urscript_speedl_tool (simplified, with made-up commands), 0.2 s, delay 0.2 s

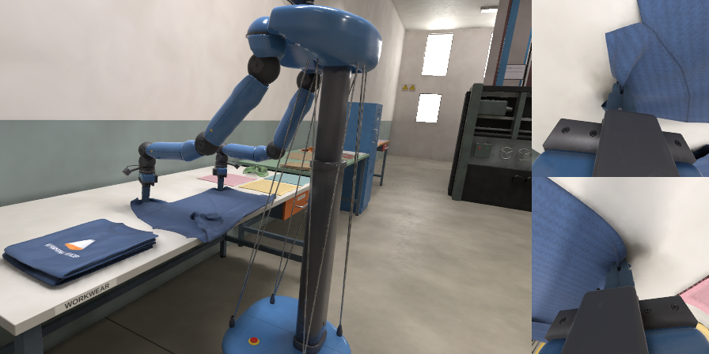R -223 451 1773, 0 100 0, -30 0 95, 4. L -515 434 1431, -6 100 3, 52 6 -85, 4. Base. Camera 1266, 1 20 98, 100 -7 0

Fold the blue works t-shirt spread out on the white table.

right: speedl(in_tool([0.006, 0.025, -0.039, 0.00, -0.05, 0.00]), a=5)
right: rq_move(255)
left: speedl(in_tool([-0.017, -0.024, -0.005, 0.20, -0.15, 0.00]), a=5)
left: rq_move(239)
set_base([0.000, 0.000, 0.00])
